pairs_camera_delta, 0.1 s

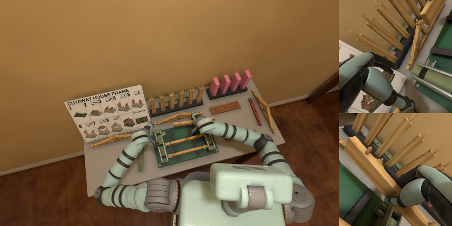R 143 54 1122, 3 43 90, -24 -88 42, 8, tips 14 31 106, 18 53 106, 4 51 106. L -107 111 1105, 2 42 91, -14 90 -41, 67, tips 12 0 105, 18 -79 105, 3 -79 105. Base. Camera 1175, -2 -42 -91

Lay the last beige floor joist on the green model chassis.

R: position x=-48 y=+12 z=+4 rotation rx=+0.3 ry=-0.5 rz=-0.4 grip=-8 thumb thumb_x=+0 thumb_y=+19 thumb_z=-7 index index_x=+0 index_y=-6 index_z=-1 middle middle_x=+0 middle_y=-13 middle_z=-6 | L: position x=+0 y=+0 z=+0 grip=-1 thumb thumb_x=+0 thumb_y=+0 thumb_z=+0 index index_x=+0 index_y=+0 index_z=+0 middle middle_x=+0 middle_y=+0 middle_z=+0
